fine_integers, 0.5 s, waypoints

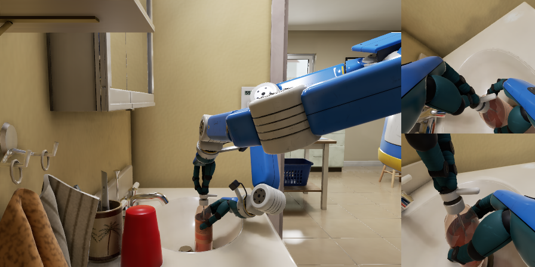R 578 -186 -11, 81 12 -57, 14 -99 0, 64, tips 15 9 126, 21 87 127, 4 88 125. L 578 -188 83, 1 -1 -100, -50 86 -1, 0, tips 12 -49 120, 20 -43 122, 3 -49 123. Camera 450 720 349, 15 -98 -10, -99 -15 0
57847,-18558,-1058,-27218,-1985,-14191,6385,1519,899,12560,2078,8723,12702,420,8846,12512,57836,-18817,8271,-8174,30261,-167,0,1196,-4874,12043,2026,-4265,12211,288,-4906,12256

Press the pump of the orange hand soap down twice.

57926,-18545,-1104,-27205,-1965,-14177,4877,1727,4403,11961,2057,6640,12532,411,7187,12211,57891,-18434,12542,-8220,30312,-5,0,1952,-7762,10477,1875,-2600,11237,471,-3836,11773
